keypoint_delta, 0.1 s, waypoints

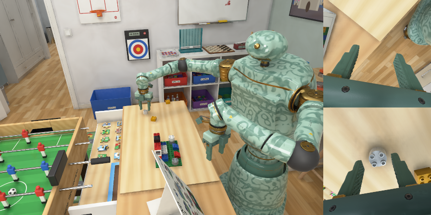R -145 732 1294, 0 100 0, 95 0 -30, 47. L 195 629 703, 0 100 0, 83 0 56, 60. Base. Camera 780, -2 49 87, 100 4 0

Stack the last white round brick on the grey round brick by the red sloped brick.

R501516501499501498500501500 L500500499500499503500499503 B500500500
